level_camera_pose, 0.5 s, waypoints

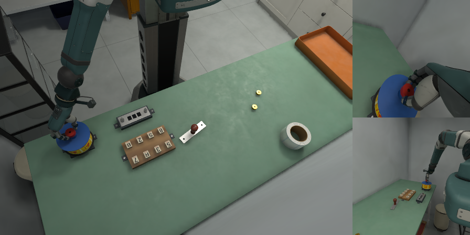R -342 771 326, 5 100 -4, -65 0 -76, 27, tips 14 24 124, 24 66 126, 6 65 125. Camera 890, 7 88 46, 100 -8 0
R415693331505600496435500424027t500500500i500500500m500500500

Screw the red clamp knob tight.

R414693332513597482419500441012t511527491i497485495m500488495
